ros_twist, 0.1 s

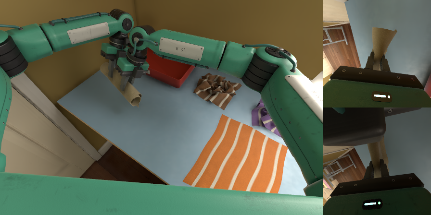R 554 182 110, -23 40 -89, 62 -65 -45, 18. L 627 250 107, -39 26 -88, 61 -65 -46, 18. Base. Head 4 54. Camera 129 7 572, 58 4 -81, 7 -100 0

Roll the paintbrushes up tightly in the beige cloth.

right_twist: {linear: {x: -0.006, y: 0.007, z: -0.050}, angular: {x: 0.10, y: 0.07, z: 0.00}}
right_gripper: {position: 0.017}
left_twist: {linear: {x: -0.005, y: 0.006, z: -0.051}, angular: {x: 0.10, y: 0.10, z: 0.00}}
left_gripper: {position: 0.015}
cmd_vel: {linear: {x: 0.000, y: 0.000}, angular: {z: 0.00}}
head: {pan: 0.00, tilt: 0.00}
